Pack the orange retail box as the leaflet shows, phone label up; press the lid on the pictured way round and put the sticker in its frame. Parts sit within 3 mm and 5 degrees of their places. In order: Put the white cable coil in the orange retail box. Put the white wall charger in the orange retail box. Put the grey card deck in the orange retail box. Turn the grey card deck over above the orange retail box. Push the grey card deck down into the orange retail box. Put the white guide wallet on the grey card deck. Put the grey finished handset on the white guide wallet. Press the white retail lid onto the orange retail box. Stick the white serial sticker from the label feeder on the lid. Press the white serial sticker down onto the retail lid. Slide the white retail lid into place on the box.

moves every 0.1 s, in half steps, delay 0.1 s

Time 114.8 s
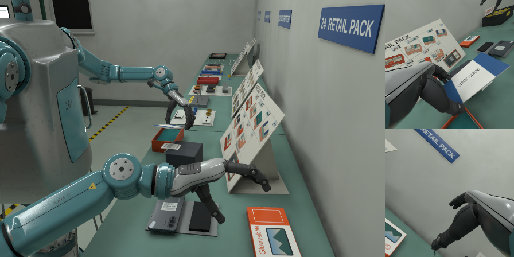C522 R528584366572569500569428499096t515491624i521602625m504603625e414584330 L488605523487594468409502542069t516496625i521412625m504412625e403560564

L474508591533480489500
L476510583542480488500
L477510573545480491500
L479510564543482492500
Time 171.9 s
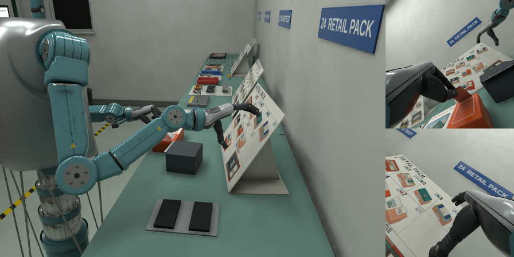C522 R541585457569570519567428519096t515479618i521615619m504615620e435593404 L472609531576563483436577497000t516461624i517450625m506456567e350599552

L488512502503500514500
L490510501503500514500
L492506503
hold
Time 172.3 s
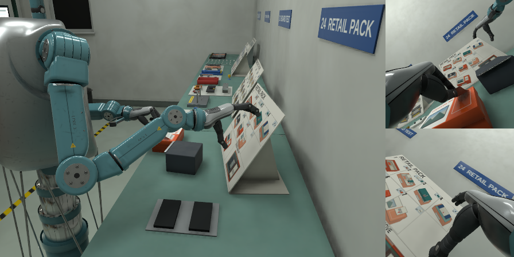C522 R541585457569570519567428519096t515479618i521615619m504615620e435593404 L470612532570570484429571499000t516461624i517450625m506456567e349598555

L500500500501500502500
hold
hold
L500504500501498502500
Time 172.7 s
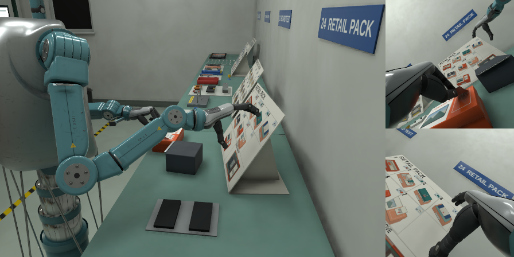C522 R541585457569570519567428519096t515479618i521615619m504615620e435593404 L469612532569571485428570499000t516461624i517450625m506456567e349597556

L497510499501498504500
L497512499500500506500
L497512499500500506500
L498510501502500506500
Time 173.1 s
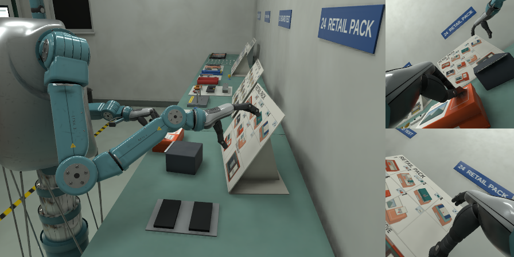C522 R541585457569570519567428519096t515479618i521615619m504615620e435593404 L469614532567573485426567499000t516461624i517450625m506456567e349597556

L498510501501500504500
hold
hold
hold
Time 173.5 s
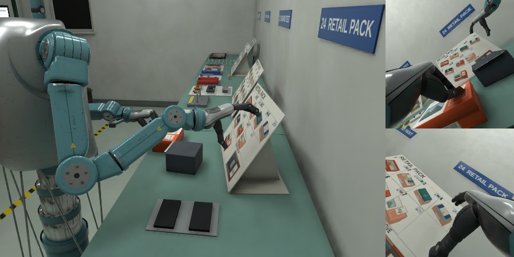C522 R541585457569570519567428519096t515479618i521615619m504615620e435593404 L469616532565574486425566499000t516461624i517450625m506456567e349597556

Lt501497499
L500498500t499500500i500499500
L500496500t500501500
L500494500t500502500i500498501
L500494500t500502500i499496501
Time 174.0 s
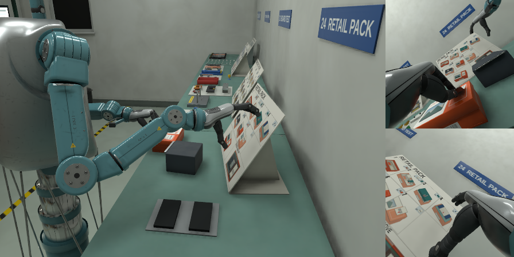C522 R541585457569570519567428519096t515479618i521615619m504615620e435593404 L469615532565574486425566499000t515463625i517451625m506456567e349597556

L494496500t500502500i499495502
L463496492t500508500i498487501m500500503
L435496485t500510499m500500505
L444496486t501510499i499492500m500500506
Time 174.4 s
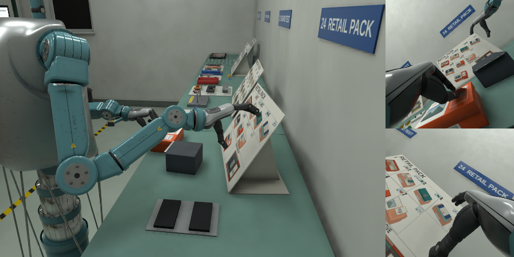C522 R541585457569570519567428519096t515479618i521615619m504615620e435593404 L466614531565574486425566499000t515466625i516446626m506456567e346597556

L472496493t501507499m500500502
L493498498i500500499m500500502
Lm500500502
hold
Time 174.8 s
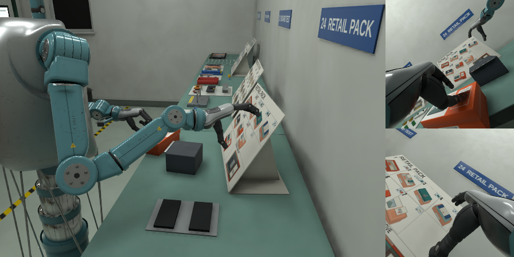C522 R541585457569570519567428519096t515479618i521615619m504615620e435593404 L458614529565574486425566499013t515475624i516439626m506456572e338597554

Lt501500500
Lt501499501
Lt501498501
hold
